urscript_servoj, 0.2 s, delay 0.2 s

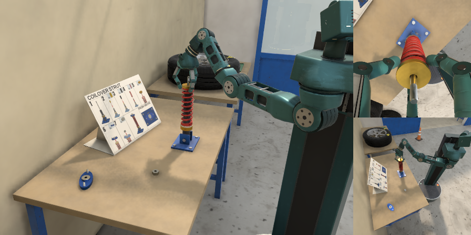R joints 101 84 51 28 -102 150, 14 -602 999, 0 0 -100, -55 83 0, 56, tips 0 -32 152, 31 18 153, -35 20 152. Torso joints 437. Base. Camera 1032 296 1450, -66 -63 -41, -69 72 2
servoj([1.7616, 1.4619, 0.8959, 0.4802, -1.7888, 2.6115])
rq_move(159)
set_thumb([0.000, -0.032, 0.152])
set_index([0.031, 0.018, 0.153])
set_middle([-0.035, 0.020, 0.152])
set_torso([0.437])
set_base([0.000, 0.000, 0.0000])

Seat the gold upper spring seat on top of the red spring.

servoj([1.7616, 1.4609, 0.8968, 0.4803, -1.7893, 2.6116])
rq_move(130)
set_thumb([0.000, -0.043, 0.152])
set_index([0.039, 0.022, 0.153])
set_middle([-0.041, 0.024, 0.152])
set_base([0.000, 0.000, 0.0003])
